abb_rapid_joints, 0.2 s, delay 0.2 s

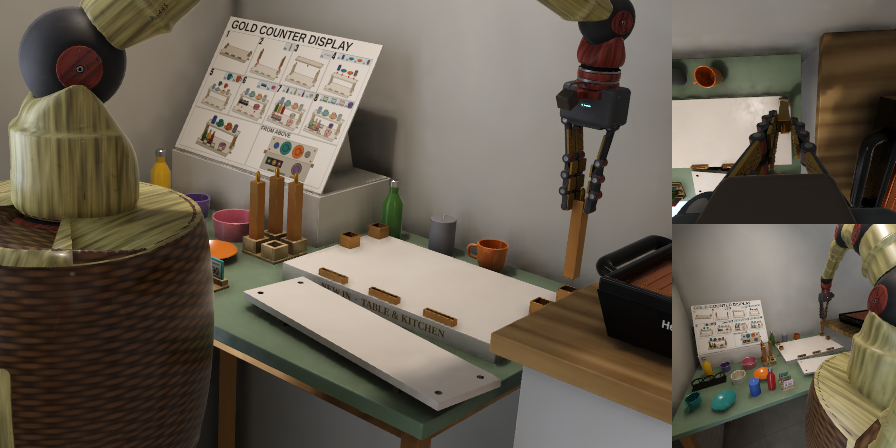R joints 42 49 13 55 0 62 -27, 605 -522 174, -1 0 -100, -27 -96 0, 19. Torso joints 260. Base. Camera -961 -854 635, 85 41 -32, 45 -89 5
MoveAbsJ [42.4,49.1,13.5,55.3,0.0,62.1,-26.6], vmax, fine, tool0;
g_MoveTo 19.0;
Set_torso [259.9];
Set_base [0.0,0.0,0.0];

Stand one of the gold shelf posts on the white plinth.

MoveAbsJ [42.3,50.3,14.6,55.6,0.0,59.4,-26.6], vmax, fine, tool0;
g_MoveTo 8.8;
Set_base [-0.1,0.0,0.0];
